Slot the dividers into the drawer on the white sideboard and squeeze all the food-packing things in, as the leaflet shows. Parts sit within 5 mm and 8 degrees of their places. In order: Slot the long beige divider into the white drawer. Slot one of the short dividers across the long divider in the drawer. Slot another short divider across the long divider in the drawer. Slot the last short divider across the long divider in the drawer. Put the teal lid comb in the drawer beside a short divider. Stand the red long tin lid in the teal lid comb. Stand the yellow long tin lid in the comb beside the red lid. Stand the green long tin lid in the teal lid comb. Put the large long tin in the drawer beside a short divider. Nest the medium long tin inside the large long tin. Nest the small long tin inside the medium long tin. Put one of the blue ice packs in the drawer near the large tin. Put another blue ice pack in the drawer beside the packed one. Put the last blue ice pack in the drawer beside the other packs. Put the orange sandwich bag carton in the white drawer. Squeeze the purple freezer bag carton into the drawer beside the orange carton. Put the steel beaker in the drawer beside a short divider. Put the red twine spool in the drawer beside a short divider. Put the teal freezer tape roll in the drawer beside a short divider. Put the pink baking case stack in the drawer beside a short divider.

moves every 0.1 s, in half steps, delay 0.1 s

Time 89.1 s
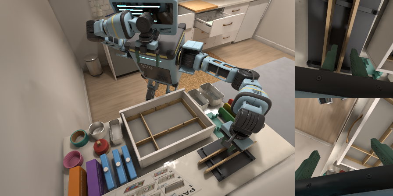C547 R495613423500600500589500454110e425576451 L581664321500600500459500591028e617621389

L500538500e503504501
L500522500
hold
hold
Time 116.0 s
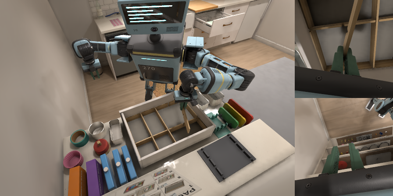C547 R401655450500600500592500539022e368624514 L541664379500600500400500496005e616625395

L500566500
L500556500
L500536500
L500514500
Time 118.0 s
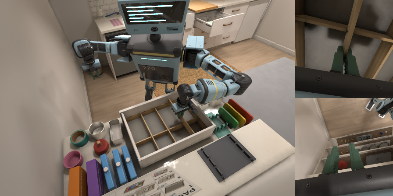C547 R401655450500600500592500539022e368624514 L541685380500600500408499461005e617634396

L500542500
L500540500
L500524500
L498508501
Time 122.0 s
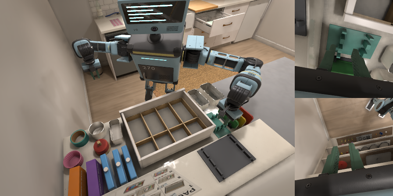C547 R401655450500600500592500539022e368624515 L597677364500600501460499592034e645629425

L502546499
L500522500
hold
hold
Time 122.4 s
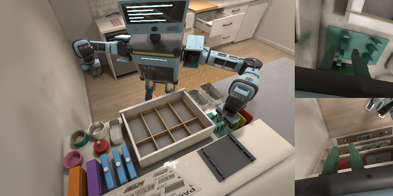C547 R401655450500600500592500539022e368624515 L597685363500600500460499592034e645630425

L500520500500502500500
L500544500
L500552500
L500542500e498502496
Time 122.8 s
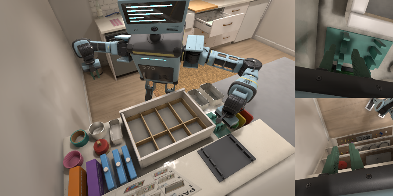C547 R401655450500600500592500539022e368624515 L597691363500600501461499592034e645631425

L500524500e499498498
hold
hold
L500500500500500500474
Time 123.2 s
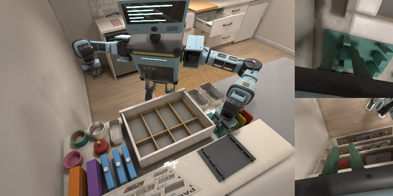C547 R401655450500600500592500539022e368624515 L597695363500600500461499592034e645632425

hold
hold
hold
L500496500
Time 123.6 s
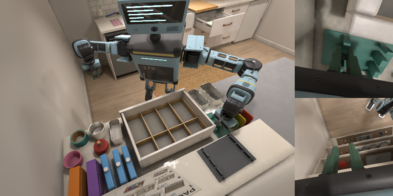C547 R401655450500600500592500539022e368624515 L597695363500600500461499592011e645632425

L500472500
L500442500500500500496
L500420500
L500408500
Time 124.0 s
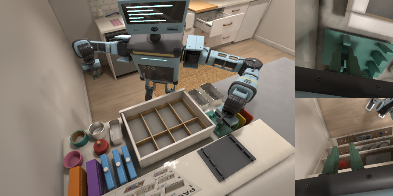C547 R401655450500600500592500539022e368624515 L597685363500600500461500592011e645630425

L498404501500500500500
L491408505
L465422516
L440438527e488484477
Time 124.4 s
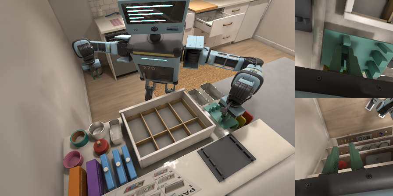C547 R401655450500600500592500539022e368624515 L596667364500600500461500592011e645627424

R500500500 L419460536
L409478542
L405488543
L405488543
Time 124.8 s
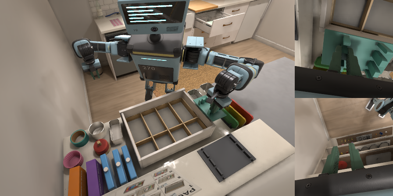C547 R401655450500600500592500539022e368624514 L579660372500600499461501592011e640625418

L404486546
L404488546e451490447
L411498541e448492448
L421512535e452496456
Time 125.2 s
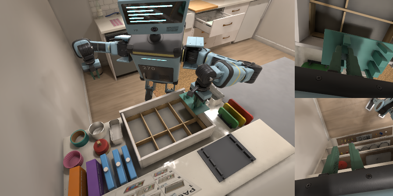C547 R401655450500600500592500539022e368625514 L558657382500600499461501592011e631624407

L448534525
L471552513
L489566506
L498568501
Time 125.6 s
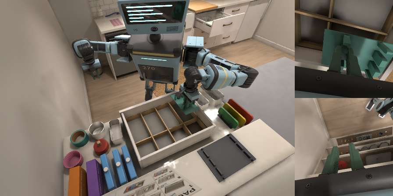C547 R401655450500600500592500539022e368624514 L548668387500600500461500592011e624627400

L500560500
L500550500
L500528500
hold
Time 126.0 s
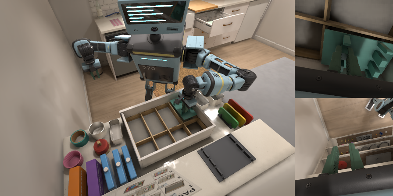C547 R401655450500600500592500539022e368624514 L548678387500600500461500592011e625631401

hold
L500510500500502500500
L499522498
L499526498
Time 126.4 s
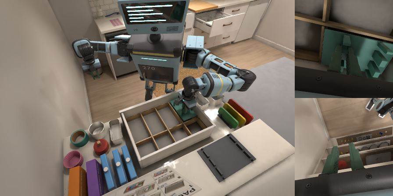C547 R401655450500600500592500539022e368624514 L548681387500600500462500592011e625633401

L500524500
L500530500
L500538500
L500542500
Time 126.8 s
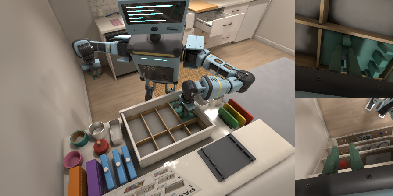C547 R401655450500600500592500539022e368624514 L548686387499600500462500592011e625635402

L500538500e501508502
L500522500
L500506500
hold
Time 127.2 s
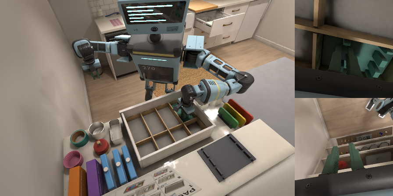C547 R401655450500600500592500539022e368624514 L548693387499600500462500592011e625637402

hold
L500502500500500500517
hold
hold
hold
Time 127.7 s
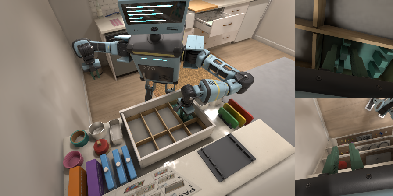C547 R401655450500600500592500539022e368624514 L548693387499600500462500592028e625637402

L500486500
L500462500
L500436500
L500420500
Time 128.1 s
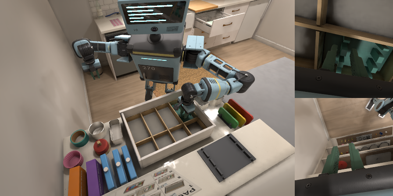C547 R401655450500600500592500539022e368624514 L548688387499600500462500592028e625636402

L500414500
L500414500
L500424500
L500440500e493468495
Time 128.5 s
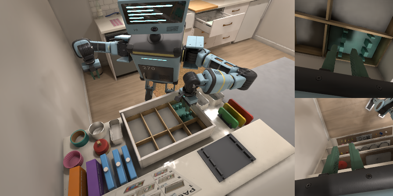C547 R401655450500600500592500539022e368624514 L548669387500600500462500592028e624629401

L500462500
L500484500
hold
hold
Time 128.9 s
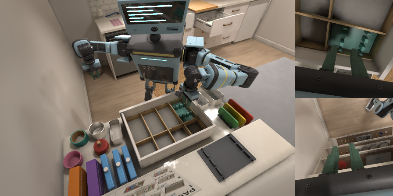C547 R401655450500600500592500539022e368624514 L548663387500600500462500592028e623625400

B500499502
B501497510
B502494521
B503490533
B504487544
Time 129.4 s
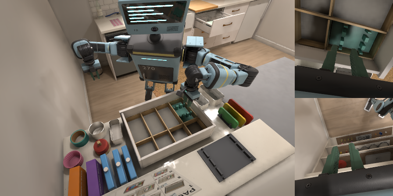C547 R402655445500600500590500543022e365624506 L551663388500600500458500591028e626625406

B505484553
B505482561
B506480567
B507478573
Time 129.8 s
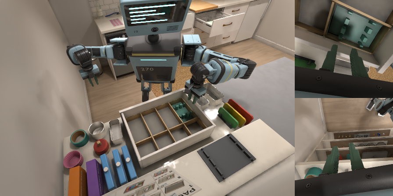C547 R403655429500600500584500555022e359624487 L559663394500600500446500584028e631625421

B507477577
B508477579
B508477579
B508477578
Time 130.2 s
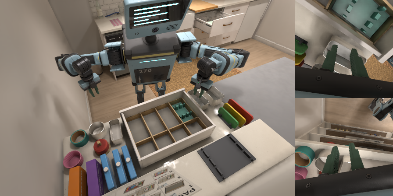C547 R411655405500600500569500572022e355624451 L571663406500600500428500569028e635625448

B507478575
B506480570
B506482563
B505483556
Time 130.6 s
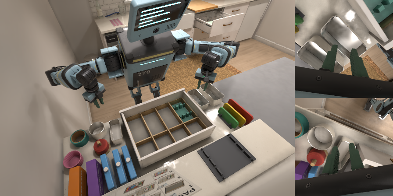C547 R426655381500600500549500587022e361624408 L580663421500600500413500549028e631625481

B504486547
B503489538
B502492527
B501495515
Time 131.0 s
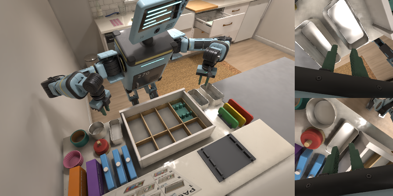C547 R435655370500600500538500593022e367624393 L584663430500600500408500538028e628625492

hold
hold
hold
hold
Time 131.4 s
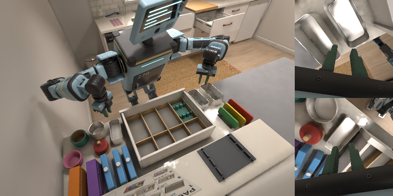C547 R438655368500600500535500594022e368624389 L584663432500600500407500536028e627625495

hold
L520502483500490500500
L544504463500482500500
L565506447500474500500
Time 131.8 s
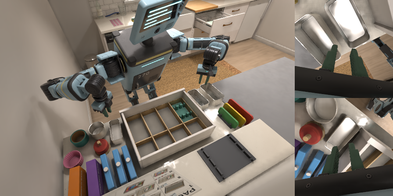C547 R437655368500600500535500594022e368624389 L586663430500600500406500533028e627625495

L575506437500468500500
L580506433500466500500
L582506432500466500500e494496463
L582506432499464498500
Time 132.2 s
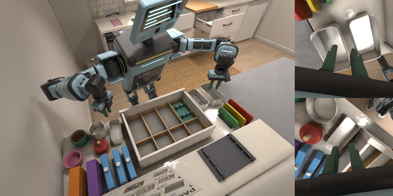C547 R438655368500600500535500594022e368624389 L601664417499600500401499512028e626626489

L582504432499464498500
L582506432499466498500
L582506429499466498500
L579506431499466498500
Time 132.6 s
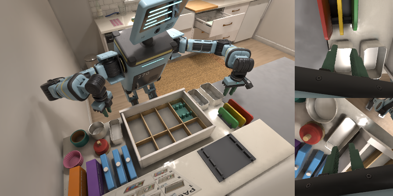C547 R438655368500600500535500594022e368625389 L618665403499600500401499486028e623626479

L574506438499468498500e471488429
L557514454499476498500e475492448
L536520470499484498500
L517518484499492498500
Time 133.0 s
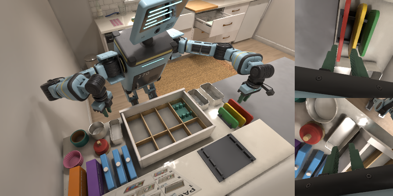C547 R438655368500600500535500594022e368624389 L633667390499600501406499465028e618624465

hold
hold
L500500500
L500504500
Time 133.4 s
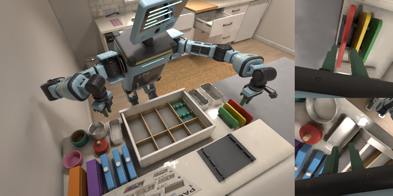C547 R438655368500600500535500594022e368624389 L635669388500600500408500461028e617625463

L500518500
L500534500
L500544500
L499546498
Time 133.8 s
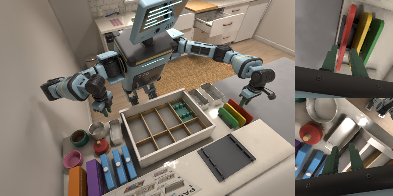C547 R438655368500600500535500594022e368624389 L635673388500600500408500462028e617627463

L499542498
L500534500
L500518500
hold
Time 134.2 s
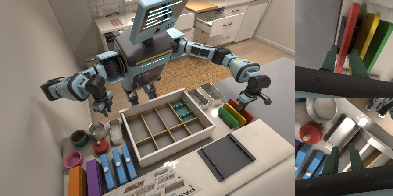C547 R438655368500600500535500594022e368625389 L635682388500600500408500462028e617631463

hold
L500500500500500500480
hold
hold
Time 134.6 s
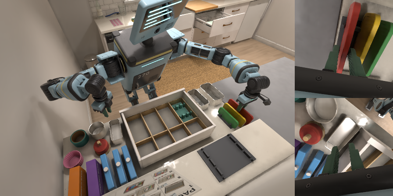C547 R438655368500600500535500594022e368624389 L635683388500600500408500462014e617632463

hold
L500496500
L500470500500500500497
L498438501
L494416501e499456503
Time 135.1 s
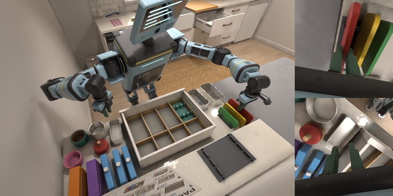C547 R438655368500600500535500594022e368625389 L635681388500600500408500462009e617631463

L488410502
L462418504
L430440508
L410458514
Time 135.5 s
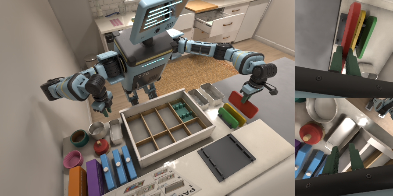C547 R438655368500600500535500594022e368624389 L631663388500600500408500462009e617622464

L397472516
L395478515e504482512
L392480514e500470509
L390478515e495476496
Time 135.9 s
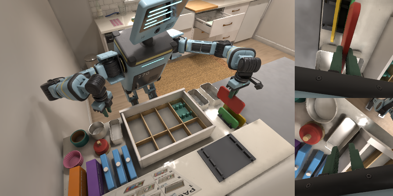C547 R438655368500600500535500594022e368624389 L610655392501600500408501462009e618620467

L390480515e492472493
L392480514e488468486
L394478513e483466480
L393484516
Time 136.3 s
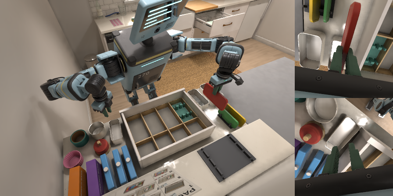C547 R438655368500600500535500594022e368624389 L587650395501600500408501462009e617613465

L394474513498500501500
L397494516
L406498511
L432524509
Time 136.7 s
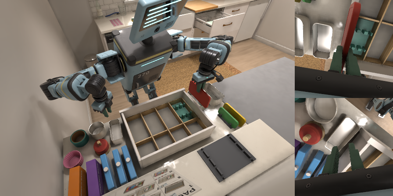C547 R438655368500600500535500594022e368624389 L564647399501600500408501461009e612609459

L462552504
L486568503e504530495
L498568501e507528501
L502562499
